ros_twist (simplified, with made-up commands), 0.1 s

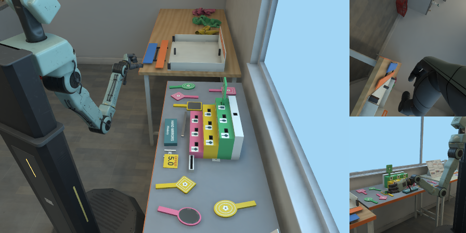R 780 127 185, 89 -37 -26, 39 92 4, 19, tips 22 29 128, 23 83 130, 8 52 89, -13 49 80. Base. Camera -515 -829 994, 69 37 -63, 47 -88 -1

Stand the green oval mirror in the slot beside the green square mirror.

twist: {linear: {x: 0.000, y: 0.000, z: 0.000}, angular: {x: 0.00, y: 0.00, z: 0.00}}
gripper: {position: 0.019}
thumb: {thumb_x: 0.000, thumb_y: 0.000, thumb_z: 0.000}
index: {index_x: 0.000, index_y: 0.000, index_z: 0.000}
middle: {middle_x: 0.000, middle_y: 0.000, middle_z: 0.000}
ring: {ring_x: 0.000, ring_y: 0.000, ring_z: 0.000}
cmd_vel: {linear: {x: 0.270, y: -0.001}, angular: {z: -0.09}}
